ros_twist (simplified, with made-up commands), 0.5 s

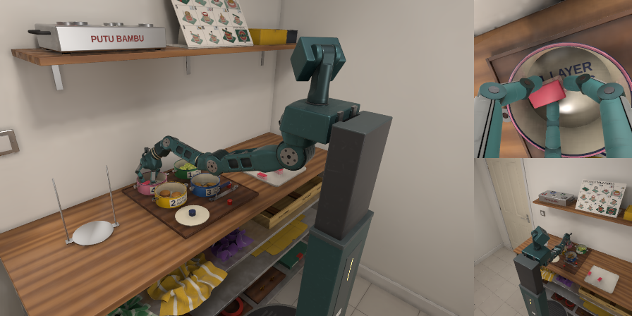R 758 164 49, 24 9 -97, -70 -67 -24, 34, tips 0 -25 152, 21 12 152, -23 13 153. Base. Camera -376 801 760, 61 -68 -42, -73 -68 4

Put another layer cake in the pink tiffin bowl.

twist: {linear: {x: 0.000, y: 0.000, z: 0.056}, angular: {x: 0.00, y: 0.00, z: 0.00}}
gripper: {position: 0.036}
thumb: {thumb_x: 0.000, thumb_y: -0.005, thumb_z: 0.000}
index: {index_x: 0.001, index_y: 0.003, index_z: 0.000}
middle: {middle_x: 0.003, middle_y: 0.000, middle_z: 0.000}
cmd_vel: {linear: {x: 0.000, y: 0.000}, angular: {z: 0.000}}
